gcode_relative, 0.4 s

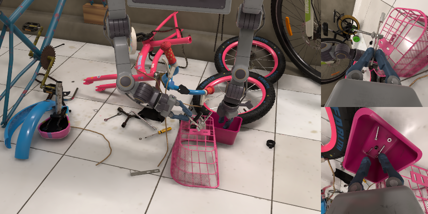R 156 -181 80, 15 13 -98, -78 -60 -20, 19. L -17 -44 214, 0 -91 -42, -20 41 -89, 3. Base. Camera -1080 -138 952, 82 15 -55, 19 -98 2

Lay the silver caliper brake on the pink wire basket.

T1 G91 G1 X-7.6 Y-7.9 Z52.3 A-0.1 B-0.1 C0.0 S39.8
T2 G91 G1 X-1.3 Y2.0 Z-11.8 A0.0 B0.0 C-0.4 S0.0
